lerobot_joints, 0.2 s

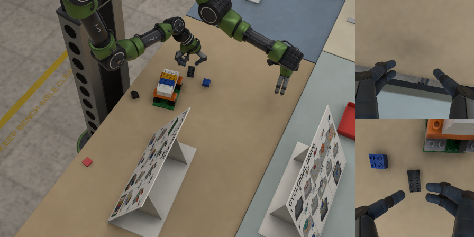R joints -80 7 76 -39 -60 -114, 225 228 52, 4 2 -100, -89 -46 -5, 37, tips 0 -26 129, 12 28 130, -12 27 131. L joints 3 32 50 -39 -92 -76, 627 321 113, 0 0 -100, -26 96 0, 76, tips 0 47 145, 12 -46 147, -12 -46 146. Torso joints 737. Base. Camera 941 -926 1536, -32 48 -82, 81 58 2
{"right_j1.pos": -80.3, "right_j2.pos": 6.7, "right_j3.pos": 76.3, "right_j4.pos": -38.7, "right_j5.pos": -60.1, "right_j6.pos": -114.3, "right_grip.pos": 29, "right_thumb_x.pos": 0.0, "right_thumb_y.pos": -26.3, "right_thumb_z.pos": 129.3, "right_index_x.pos": 11.5, "right_index_y.pos": 28.0, "right_index_z.pos": 130.4, "right_middle_x.pos": -11.5, "right_middle_y.pos": 27.0, "right_middle_z.pos": 130.8, "left_j1.pos": 3.1, "left_j2.pos": 31.9, "left_j3.pos": 50.4, "left_j4.pos": -39.0, "left_j5.pos": -91.9, "left_j6.pos": -75.9, "left_grip.pos": 61, "left_thumb_x.pos": 0.0, "left_thumb_y.pos": 47.3, "left_thumb_z.pos": 145.4, "left_index_x.pos": 11.5, "left_index_y.pos": -46.4, "left_index_z.pos": 146.6, "left_middle_x.pos": -11.5, "left_middle_y.pos": -46.1, "left_middle_z.pos": 146.4, "t1.pos": 737.0, "forward.pos": 0.0, "left.pos": 0.0, "turn_left.pos": 0.0}

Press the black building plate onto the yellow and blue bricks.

{"right_j1.pos": -80.3, "right_j2.pos": 7.1, "right_j3.pos": 74.9, "right_j4.pos": -39.1, "right_j5.pos": -59.4, "right_j6.pos": -113.5, "right_grip.pos": 24, "right_thumb_x.pos": 0.0, "right_thumb_y.pos": -26.3, "right_thumb_z.pos": 130.3, "right_index_x.pos": 11.5, "right_index_y.pos": 25.0, "right_index_z.pos": 130.4, "right_middle_x.pos": -11.5, "right_middle_y.pos": 25.0, "right_middle_z.pos": 130.8, "left_j1.pos": 3.1, "left_j2.pos": 31.9, "left_j3.pos": 50.4, "left_j4.pos": -39.0, "left_j5.pos": -91.9, "left_j6.pos": -75.9, "left_grip.pos": 60, "left_thumb_x.pos": 0.0, "left_thumb_y.pos": 46.8, "left_thumb_z.pos": 144.6, "left_index_x.pos": 11.5, "left_index_y.pos": -46.3, "left_index_z.pos": 146.7, "left_middle_x.pos": -11.5, "left_middle_y.pos": -46.5, "left_middle_z.pos": 146.4, "t1.pos": 736.9, "forward.pos": -0.2, "left.pos": -0.1, "turn_left.pos": 0.0}
